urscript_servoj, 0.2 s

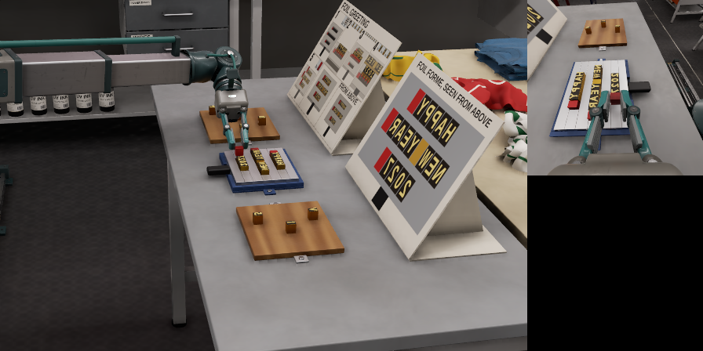R joints -17 84 177 177 -58 -103 -76, 820 46 58, -1 -87 -50, -100 2 0, 17. Torso joints 561. Base. Camera 482 -1742 808, 20 89 -42, 98 -21 2
servoj([-0.3052, 1.4723, 0.177, 0.177, -1.0055, -1.7956, -1.3182])
rq_move(210)
set_torso([0.561])
set_base([0.000, 0.000, 0.0000])

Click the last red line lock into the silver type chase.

servoj([-0.3047, 1.4694, 0.177, 0.177, -1.0012, -1.7923, -1.3169])
rq_move(236)
